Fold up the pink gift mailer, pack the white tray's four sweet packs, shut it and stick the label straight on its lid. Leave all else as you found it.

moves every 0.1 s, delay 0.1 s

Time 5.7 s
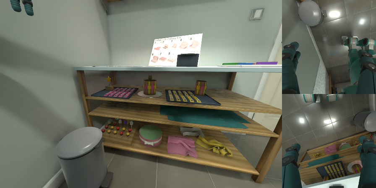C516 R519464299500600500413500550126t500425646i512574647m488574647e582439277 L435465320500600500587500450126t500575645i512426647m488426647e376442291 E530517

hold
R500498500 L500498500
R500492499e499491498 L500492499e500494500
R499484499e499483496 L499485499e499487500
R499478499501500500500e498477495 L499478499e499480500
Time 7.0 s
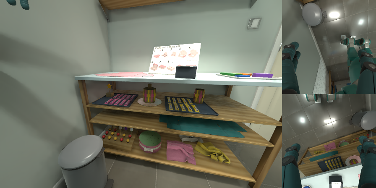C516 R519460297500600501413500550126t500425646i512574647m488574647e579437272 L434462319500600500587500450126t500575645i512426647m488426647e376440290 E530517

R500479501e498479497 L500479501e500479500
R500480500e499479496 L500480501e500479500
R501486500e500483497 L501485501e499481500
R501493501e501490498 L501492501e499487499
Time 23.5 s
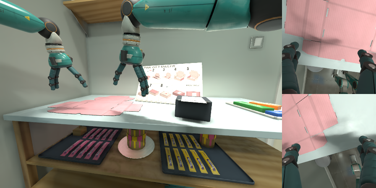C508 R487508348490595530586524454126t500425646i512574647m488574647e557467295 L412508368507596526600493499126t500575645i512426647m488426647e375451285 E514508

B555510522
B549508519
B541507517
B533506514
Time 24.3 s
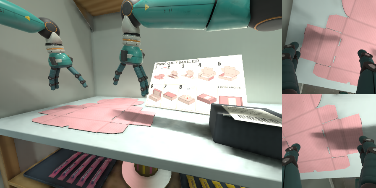C508 R487508348490595530586524454126t500425646i512574647m488574647e557467295 L412508368507596526600493499126t500575645i512426647m488426647e375451285 E514508

hold
hold
hold
hold
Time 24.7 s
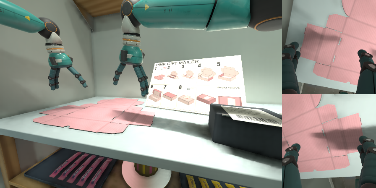C508 R487507348490595531586524454126t500425646i512574647m488574647e557467296 L412508368507596526600493499126t500575645i512426647m488426647e375451285 E514508

hold
R500500500t500501500i500499500m500499500 L500500500t500499500i500501500m500501500
R503503504501501500500t500503501i500498501m500498501 L499503505501499500500t500497501i500503501m500503501
R505505508502503500500t500512504i500491503m500491503 L499505509503497499500t500488504i500509503m500509503
R506506510503504500500t500504500i500496500m500496500 L499506511504496499500t500495500i500505500m500505500
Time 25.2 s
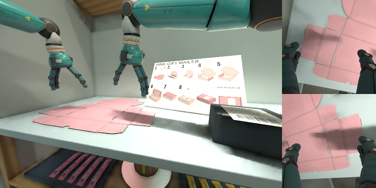C508 R488508349490594532585524453126t500427646i512573647m488573647e558468296 L411508370507596527600493500126t500573646i512428647m488428647e376451286 E514508

R506506509503503500500t500502499 L498506511503497499500t500493502i500506502m500506502
R506506509503503500500t500499497i500500498m500500498 L498507511503497499500t500503497i500498498m500498498
R506506509503503501500t500501499i500498499m500498499 L499507511504496499500t500500498i500501498m500501498
R506506510503504501500t500503499i500497499m500497499 L499506511504496499500t500500498
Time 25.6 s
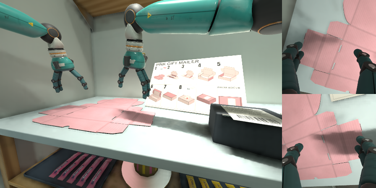C508 R490511353492593536583526450119t500432646i512568647m488568647e559469296 L411511375507594533599491505117t500567647i512433648m488433648e376452288 E514508

R506506509503504500500t500504500i500496500m500496500 L499506511503497499500t500497499i500503499m500503499
R506506509503503500500t500504500i500496500m500496500 L498506511503497500500t500496500i500505500m500505500
R506506510503503500500t500507500i500495500m500495500 L498506511504497500500t500496500i500506500m500506500
R506506510503503500500t500502500 L499506511504496499500t500497500i500505500m500505500
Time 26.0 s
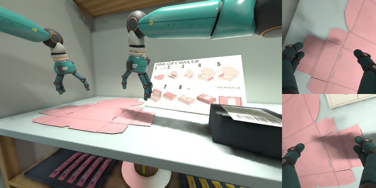C508 R493513358493591540580529447110t500436646i512563647m488563647e560471296 L410514380506593537599490510110t500564645i512437646m488437646e377453289 E514508

R506506509503504500500t500505500i500495500m500495500 L499507510503496499500t500494500i500505500m500505500
R507506509503504500500t500506500i500495500m500495500 L499507511503497499500t500492500i500505500m500505500
R507506510503503500500i500495500m500495500 L499506511504497499500t500491500i500506500m500506500
R506506509503503500500t500507500i500495500m500495500 L498506510504497499500t500493500i500506500m500506500
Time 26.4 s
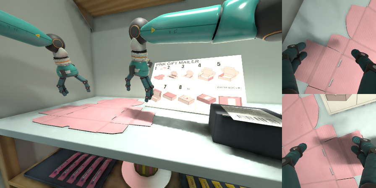C508 R496516362496589545577531444097t500443646i512557647m488557647e561472296 L410516384505591542598488514097t500557646i512443646m488443646e378455291 E514508

R505505508503504500500t500504500i500495500m500495500 L498505509504497499500t500497500i500506500m500506500
R504505507503504501500t500506500i500495500m500495500 L499505508503496499500t500495500i500506500m500506500
R504505507503503501500t500507500i500495500m500495500 L500506508503496499500t500497500i500506500m500506500
R504505506503503500500i500495500m500495500 L500506507504497500500t500494500i500506500m500506500
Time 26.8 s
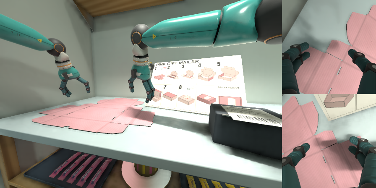C508 R498518365497587549574534442085t500449646i512552647m488552647e561474296 L409519388504588547597485519084t500551646i512450646m488450646e379456293 E514508

R504505505503503500500t500507500i500495500m500495500 L499505506503497500500i500506500m500506500
R503506504502502500500i500495500m500495500 L499505505502498499500t500493500i500506500m500506500
R503506504t500506500i500495500m500495500 L499506505t500497500i500506500m500506500
R502506504500501500500i500495500m500495500 L500506505501499500500t500501500i500503500m500503500
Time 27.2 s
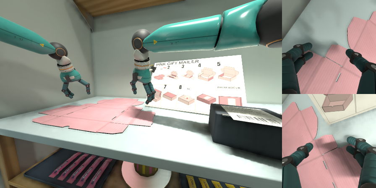C508 R500520368499586551572536441072t500457646i512546647m488546647e562475295 L409521391503586550596484522071t500545646i512457646m488457646e379457294 E514508

R502506504t500503500i500495500m500495500 L500506504t500495500i500505500m500505500
R502506503t500504500i500495500m500495500 L500506503t500496500i500505500m500505500
R501506502t500505500i500495500m500495500 L499507503t500492500i500505500m500505500
R501507502t500505500i500495500m500495500 L499507502i500505500m500505500
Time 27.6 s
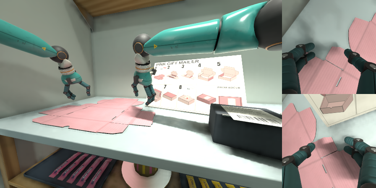C508 R501523369500586551571536440062t500461646i512540647m488540647e561477295 L409524393503586551596484523062t500541646i512462646m488462646e380458295 E514508

R501507502t500505500i500495500m500495500 L499507501t500495500i500505500m500505500
R500507501t500505500i500495500m500495500 L500507501t500495500i500505500m500505500
R500507500t500505500i500492500m500492500 L500507501t500495500i500505500m500505500
R500507500t500505500i500495500m500495500 L500506500t500495500i500505500m500505500
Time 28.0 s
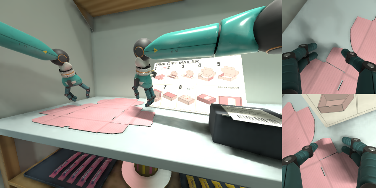C508 R501526370500586551571536440052t500466646i512536647m488536647e561478295 L409526393503586551596484523052t500536646i512467646m488467646e381459296 E514508

R500506500t500505500i500495500m500495500 L500506500t500495500i500505500m500505500
R500506500t500506500i500495500m500495500 L500506500t500495500i500505500m500505500
R500506500t500506500i500495500m500495500 L500506500t500494500i500505500m500505500
R500506500t500506500i500495500m500495500 L500506500t500494500i500505500m500505500
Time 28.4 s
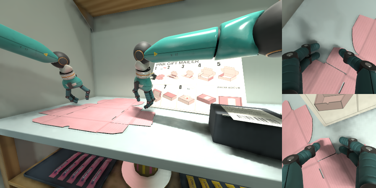C508 R501529370500586551571536440038t500473646i512529647m488529647e561480295 L409529393503586551596484523039t500529646i512473646m488473646e381460296 E514508

R500505500t500506500i500495500m500495500 L500506500t500494500i500505500m500505500
R500506500t500505500i500495500m500495500 L500506500t500494500i500505500m500505500
R500506500i500495500m500495500 L500505500t500495500i500505500m500505500
Ri500495500m500495500 L500503500t500497499i500502500m500502500
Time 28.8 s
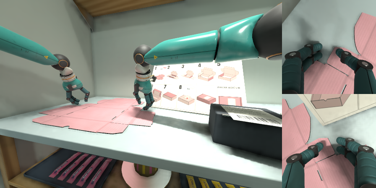C508 R501531370500586551571536440026t500480646i512523647m488523647e561481295 L409532393503586551596484523026t500522646i512479646m488479646e381461297 E514508

Rt500505498i500496499m500497499 Lt500487495i500509497m500509497
Rt500510496i500493498m500493498 Lt500479491i500515495m500515495
Rt500499500i500499500m500499500 Lt500481492i500515495m500515495
Ri500500501m500500501 L500501500t500509504i500495503m500495503
